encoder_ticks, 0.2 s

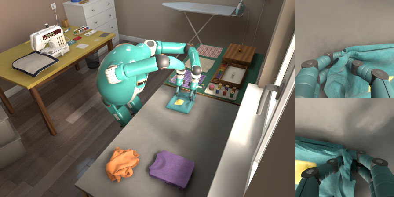R joints 139 6 -111 81 -60 68 168, 386 120 18, 0 -22 -97, -19 96 -22, 2, tips 0 -8 142, 12 11 145, -12 10 144. L joints 93 61 -68 103 -91 74 -28, 506 118 18, 1 -23 -97, -1 -97 23, 1, tips 0 8 141, 12 -10 144, -12 -10 144. Torso joints 392. Base. Camera 899 -1134 1066, -42 66 -62, 86 50 -5
3631,2118,782,2967,1362,2819,3965,2,0,-8,142,12,11,145,-12,10,144,3101,2737,1271,3225,1008,2886,1731,1,0,8,141,12,-10,144,-12,-10,144,392,0,0,2048

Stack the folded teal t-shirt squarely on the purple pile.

3631,2120,780,2970,1363,2820,3964,0,0,6,135,12,-3,139,-12,-1,140,3102,2735,1271,3224,1008,2887,1733,0,0,-5,135,12,3,139,-12,3,139,391,0,0,2048
